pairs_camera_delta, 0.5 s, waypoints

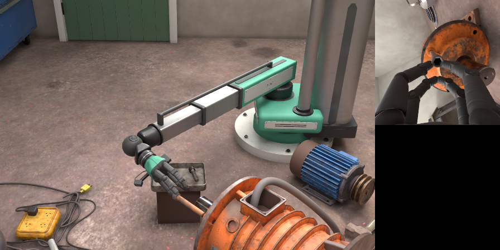R -22 202 1401, 68 53 -51, 18 55 81, 13, tips 19 -14 145, 18 15 146, -18 5 145, -18 -5 145. Camera 1184, -1 -86 -51

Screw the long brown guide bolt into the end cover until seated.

position x=+1 y=-1 z=+0 rotation rx=+0.0 ry=+0.1 rz=-0.1 grip=-13 thumb thumb_x=+0 thumb_y=+7 thumb_z=-2 index index_x=+0 index_y=-11 index_z=-5 middle middle_x=+0 middle_y=-5 middle_z=-4 ring ring_x=+0 ring_y=+6 ring_z=-4
